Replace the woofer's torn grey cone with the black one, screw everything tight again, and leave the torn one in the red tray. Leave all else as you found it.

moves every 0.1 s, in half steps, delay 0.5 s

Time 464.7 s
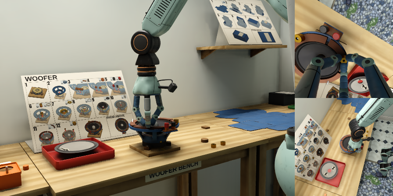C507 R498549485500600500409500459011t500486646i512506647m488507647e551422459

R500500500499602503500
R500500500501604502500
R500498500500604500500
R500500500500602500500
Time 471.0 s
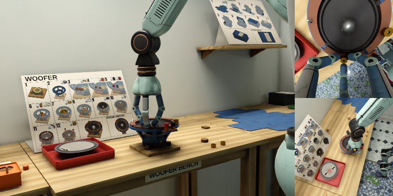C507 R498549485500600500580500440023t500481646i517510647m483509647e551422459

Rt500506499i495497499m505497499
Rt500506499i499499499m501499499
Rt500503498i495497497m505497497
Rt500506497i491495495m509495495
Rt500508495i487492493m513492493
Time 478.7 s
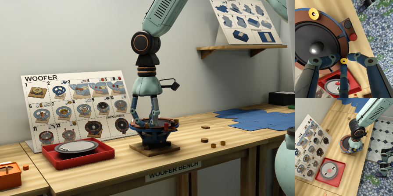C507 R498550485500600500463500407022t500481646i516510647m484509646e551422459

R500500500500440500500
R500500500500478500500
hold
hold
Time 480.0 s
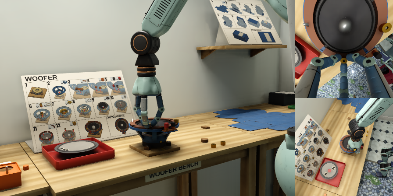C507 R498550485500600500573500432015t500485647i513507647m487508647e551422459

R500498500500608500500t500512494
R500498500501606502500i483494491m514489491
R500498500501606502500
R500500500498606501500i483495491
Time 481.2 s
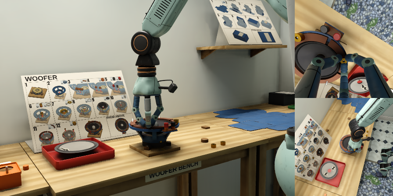C507 R498550485500600500409500458010t500487646i511505646m488507646e551422459

R500500500500608500500
R500500500500608500500
R502498499500606500500
R502498499501606502500
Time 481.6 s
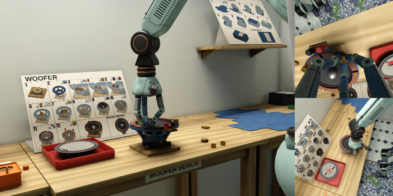C507 R497550485500600500407500537010t500487646i511505646m488507646e551422459

R500500500501608502500
R500500500500606500500
R500500500500606500500t500507497i487500495m509490494
R502500499500606500500
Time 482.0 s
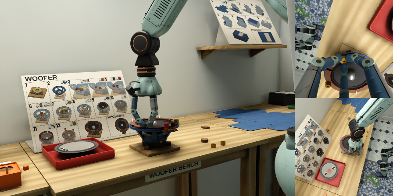C507 R497550485500600500463500593010t500487646i511506646m488507646e551422459

R502498499500606500500i486501494m508487493
R500498500500600500500t500509496m506487494
R500500500501564502500t500511494i485497492m506486493
Rt500512494i484497492m508484492
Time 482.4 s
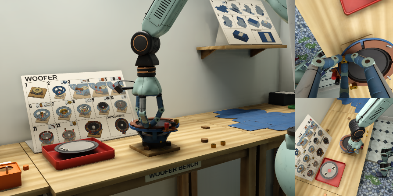C507 R497550485500600500542500591010t500487646i512505646m489509646e551422459

R499498498500504500500t500513493i488493493m508483492
Rt500514493i490491493m510486492
Ri489490493
Rt500511495i492492495m509491494
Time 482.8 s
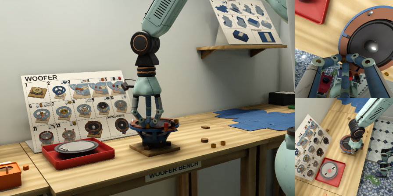C507 R498550485500600500594500535011t500486647i511507646m491510646e551422459

Rt500504498i497498498m503497498
Rt500499500i501501500m499501500
Rt500497500i502502500m497501500
R500500500t500495500i504502500m495502500
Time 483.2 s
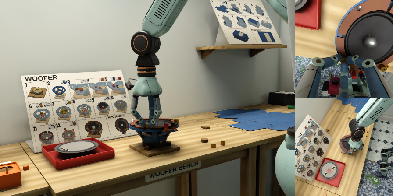C507 R498550485500600500597500525010t500486646i508510645m490507646e551422459

Rt500494500i508501500m493502500
Rt500496500
Ri506499501
R500496500500498500500
R500474500500490500500m499500501
R506454501500476500500
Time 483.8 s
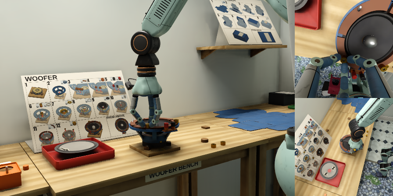C507 R498550485500600500597500525016t500483647i510512646m487509646e551422459

R529458508500446500500
R552474515500416500500
R563488522500402500500
R569494523499398498500
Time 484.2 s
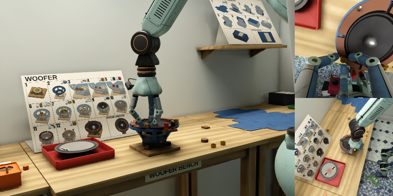C507 R498550485500600500597500526026t500479647i518511646m482511646e551422459

R569498523501398497500
R568500521502400499500
R570500522501398497500
R570500522501398497500
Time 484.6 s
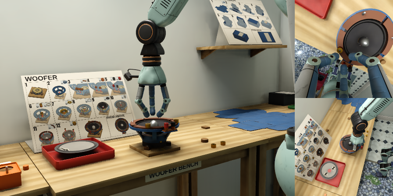C507 R503541487500600500580500561027t500479647i518511647m481511647e558416457

R569500523499400498500
R569502523499400498500
R568502521502400499500
R567506520502398499500
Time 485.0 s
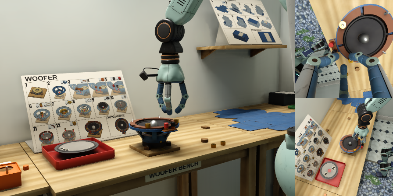C507 R518541492499600500515500599027t500479647i518511647m481511647e566412458

R564514519501400497500
R562526520501400497500
R551542518501398497500
R536556513501400497500
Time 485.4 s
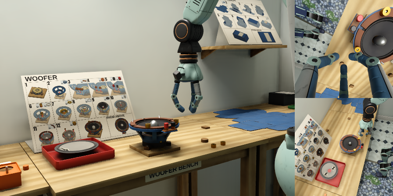C507 R534541497500600500442500582027t500479647i518511647m481511647e573409459

R522564510500398500500
R512568504500404500500
R506568501502428499500
R500562500502456499500
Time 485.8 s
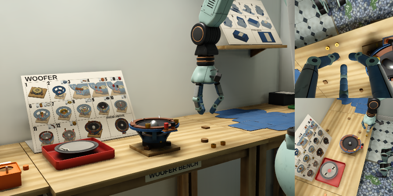C507 R548544502499600500402499518027t500479647i518511647m481511647e578409462

R500538500500480500500
R500512500
hold
hold
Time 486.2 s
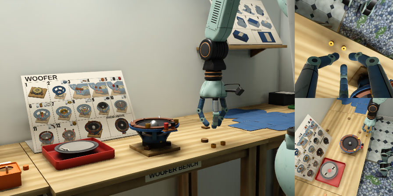C507 R554558504500600499416499446027t500479647i518511647m481511647e574416472

R499518498
R500536496
R501536497
R500526500
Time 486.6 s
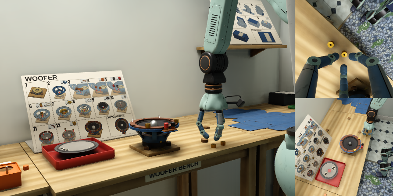C507 R554567504500600499428500430027t500479647i518511647m481511647e571422478

R500512500
hold
hold
hold
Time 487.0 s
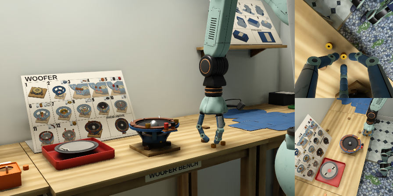C507 R554571504500600499428500430027t500479647i518511647m481511647e569425480

Rt500505500i496497500m505497500
hold
Rt500505500i496497500m505497500
Rt500505500i495497500m506497500
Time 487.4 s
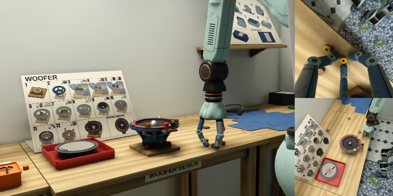C507 R554574503500600499428500430027t500479647i518511647m481511647e568427482

Rt500505500i495497500m505497500
Rt500505500i495497500m506497500
Rt500502498i497498498m504498497
R500502500t500505497i493496496m508495495
Rt500509495i489494493m512493492
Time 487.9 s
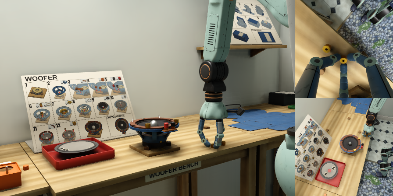C507 R554574503500600500428500430018t500483647i515509647m485508647e568427482

Ri488494493
hold
hold
R500478500i489494494
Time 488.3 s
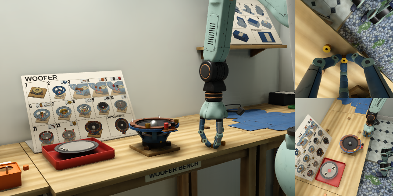C507 R554574503500600500428500430013t500486648i513507648m488507648e568427482

R500452500
R502424499
R498402501
R487392506
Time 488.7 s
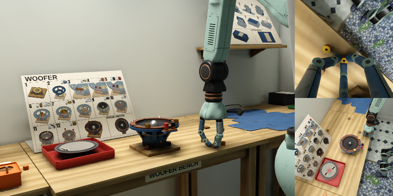C507 R554574503500600499428500430011t500486647i512507646m488506647e568427482

R468398513
R436422526
R408452538
R396482544500500500500
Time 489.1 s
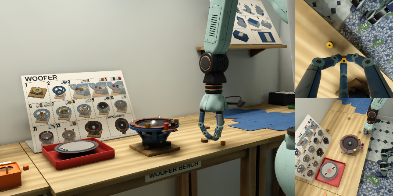C507 R554564504500600500428500430011t500486647i512507646m488506647e572420476

R390498547i490493494m512495494
R389502548
R394502545
R407502540
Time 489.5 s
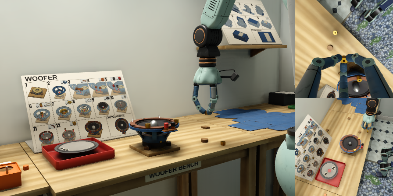C507 R547543507500600500428500430011t500486647i512507646m488506647e577410463

R425502531
R458502517
hold
R500500500
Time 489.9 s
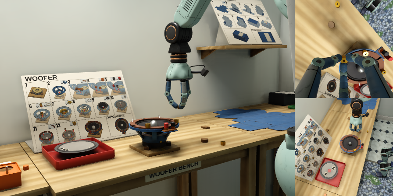C507 R523541516501600500428500430011t500486647i512507646m488506647e566418469

hold
R501504502
R501520502
R504534502
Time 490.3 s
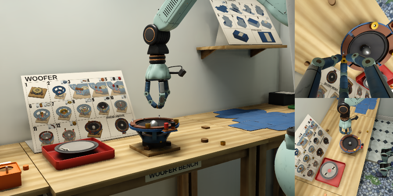C507 R507541523501600500428500430011t500486647i512506647m488506647e558426474

R504532502
R502522499
R501516497i489494494
R500512500
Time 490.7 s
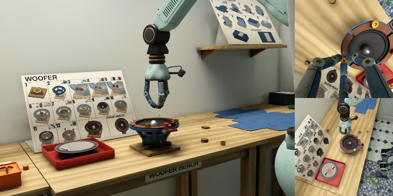C507 R507541523500600500428500430011t500486647i512506647m488506647e558426474

hold
R500502500500506500500
R500502500500544500500t500507497i490495495m509495495
R501502502500586500500
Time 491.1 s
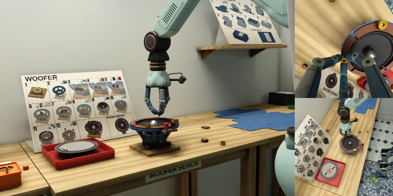C507 R508548523500600500428500430011t500486647i512506647m489506647e556429476

R501502502500606500500t500508496i489496494m509494495
R501500502500606500500i488495494m510493494
R500500500500608500500i487495493
R500502500501608502500t500508496
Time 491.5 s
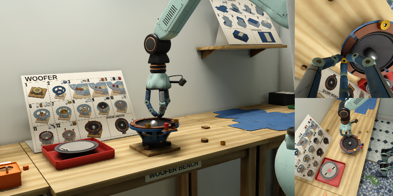C507 R508549523500600500427500432011t500487646i512507647m489507647e556430476

R500502500501608502500
R503500501500608500500
R503500501498608501500
R500502500499608503500
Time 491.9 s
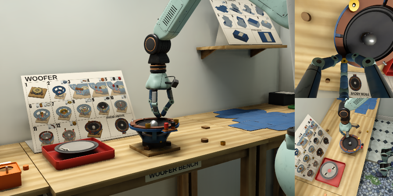C507 R508549523500600500400500497011t500487646i513507647m489507647e556430476

R502500499500606500500
R502500499500608500500
R500502500500606500500
R502500499500606500500
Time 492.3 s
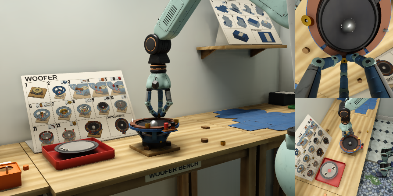C507 R508549523500600500429500570011t500487646i513507646m489507647e556430476

R502500499500608500500
R499502498501608502500
R499500498501606502500
R502500499500606500500
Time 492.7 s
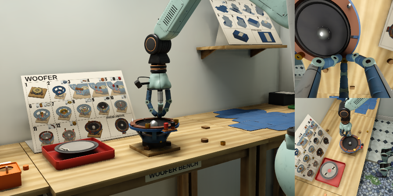C507 R508550523500600500504500600011t500487646i513507646m489507646e556430476

R500502500500608500500
R499500498500608500500i487496494
R499500498500608500500
R500502500500600500500
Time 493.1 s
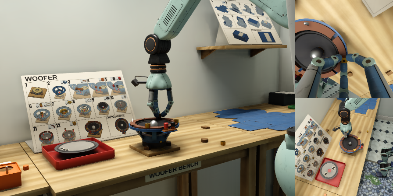C507 R508550523500600500575500566011t500487646i513507646m489507646e556430476

R500502500500562500500
R501500497500520500500
hold
hold
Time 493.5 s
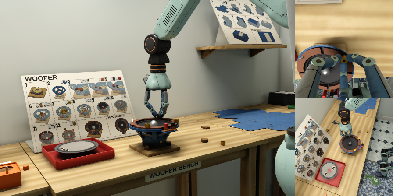C507 R508550523500600500600500490011t500486646i513507646m489506646e556430476

Rt500507497i490497495m507496496
Rt500502499i497499499m502498499
Rt500499500i501501500m499501500
Rt500497500i503502500m497502500
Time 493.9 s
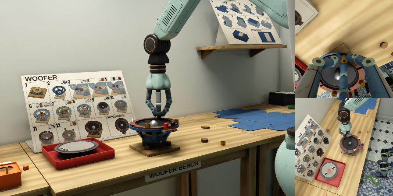C507 R508550523500600500584500446011t500486646i513507646m489506646e556430476

Rt500496500i503502500m496502500
Rm497502500
Rm497502500
hold
R499500503500492500500i500501500
R498500501500456500500
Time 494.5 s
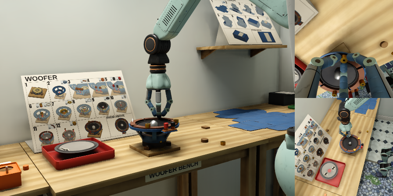C507 R508550522500600500584500445016t500484647i515508647m487507646e556430476

R500500500500418500500t500499500
R500500500500400500500
R500500500500396500500
R500500500500398500500
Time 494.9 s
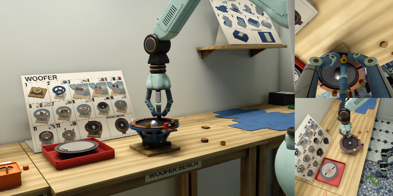C507 R508550522500600500584500446021t500481647i517509647m484509646e556430476

R500500500500396500500
R501500502499398498500
R501498502499398498500
R500500500500398500500
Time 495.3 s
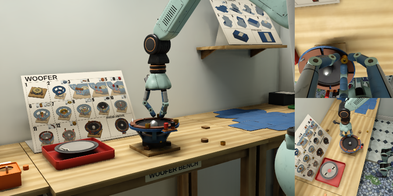C507 R508550523500600500600500504022t500480647i516510647m484509646e556430476

R500500500500396500500
R500500500500398500500
R500500500500398500500
R500500500500398500500
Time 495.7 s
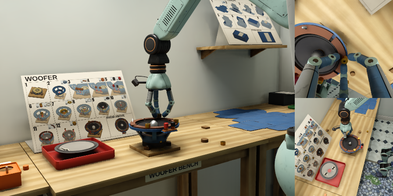C507 R508550523500600500567500574022t500480647i516510647m484509646e556430476

R500498500499396498500
R500498500499398498500
R500500500500398500500
R500500500500396500500
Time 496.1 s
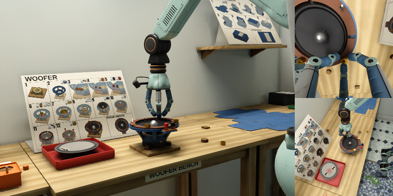C507 R508550523500600500495500600022t500480647i516510647m484509646e556430476

R500500500500396500500
R500500500500398500500
R500500500500396500500
R500500500502396499500
